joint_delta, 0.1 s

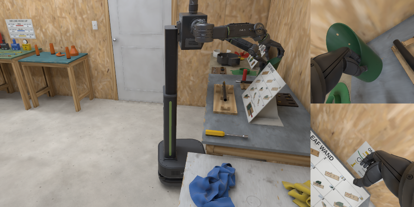R joints 70 101 -69 120 73 -43 28, 461 -438 1251, 21 0 -98, 98 1 21, 45, tips 12 11 105, 18 67 105, 3 68 105, -11 68 102, -23 70 92. L joints 67 21 -91 55 44 -45 59, 678 146 985, -1 -1 -100, -100 -8 1, 0, tips 15 -37 103, 18 -46 105, 4 -44 105, -10 -45 102, -23 -53 91. Torso joints 927. Base. Camera -188 -1734 1595, -2 90 -43, 100 1 -3

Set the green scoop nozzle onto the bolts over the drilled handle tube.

R500501500501500501500499t500500500m500500500r500500500 L510544529597526450545500t503464474i498526485m500511493r501504498l500500500 B500500500
